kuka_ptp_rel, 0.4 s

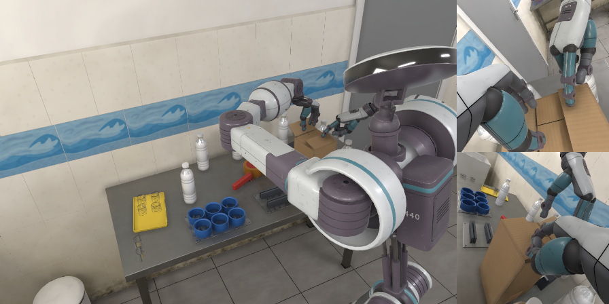R joints -34 62 45 119 99 -52 -32, 455 -498 1044, 15 19 -97, 82 52 23, 0, tips 44 96 118, 40 137 149, 8 50 81. L joints 99 -7 -92 73 96 -52 -11, 587 -425 1097, -2 0 -100, -3 100 0, 46, tips 21 -24 153, 30 -91 155, 5 -91 155. Torso joints 546. Base. Camera -283 819 1942, 64 -54 -55, -67 -74 -5

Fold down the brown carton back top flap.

R: PTP_REL {A1 0.15, A2 0.17, A3 -0.17, A4 -0.15, A5 0.05, A6 0.12, A7 -0.02}
R: SET_index({index_x -0.1, index_y -1.6, index_z 1.1})
L: PTP_REL {A1 3.68, A2 0.49, A3 -1.97, A4 0.70, A5 -12.39, A6 -0.52, A7 33.02}
L: GRIP(45.3)
L: SET_thumb({thumb_x -1.0, thumb_y -0.5, thumb_z 0.0})
